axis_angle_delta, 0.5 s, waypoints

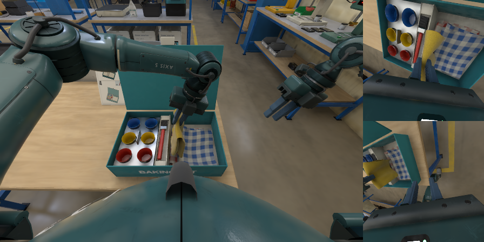R 414 -299 229, -2 38 -93, -1 -93 -38, 29. L 424 12 188, -4 36 -93, 0 -93 -36, 11. Base. Head 0 49. Camera 107 0 549, 66 0 -75, 0 -100 0

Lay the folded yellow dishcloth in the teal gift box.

left position: 0.4 0.7 -0.7; rotation: -0.57 -0.75 -0.33 0.1; gripper: 0.6
base: 0.0 0.0 0.0
head: 0.2 0.0
